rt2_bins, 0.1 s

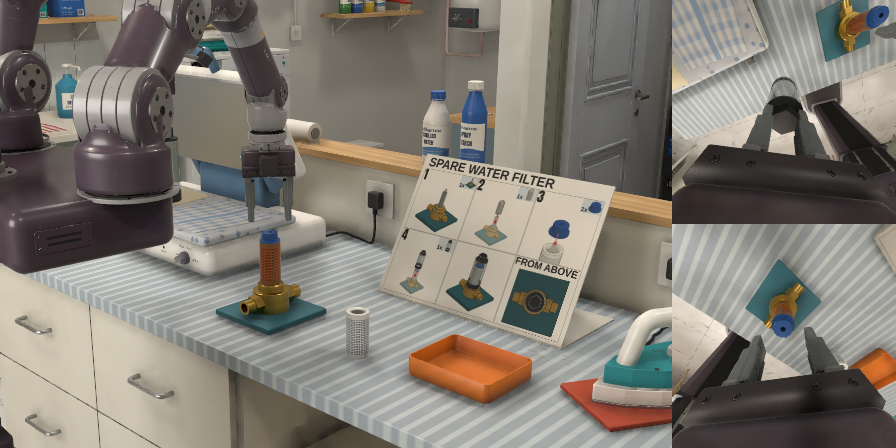R 473 64 202, 0 -2 -100, 83 -56 1, 56. L 396 299 335, 0 -1 -100, -46 -89 1, 32. Base. Camera -488 -1241 641, 63 73 -27, 76 -65 0

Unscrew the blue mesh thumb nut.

0 128 128 128 128 126 130 103 128 128 128 128 128 128 255 128 128 128
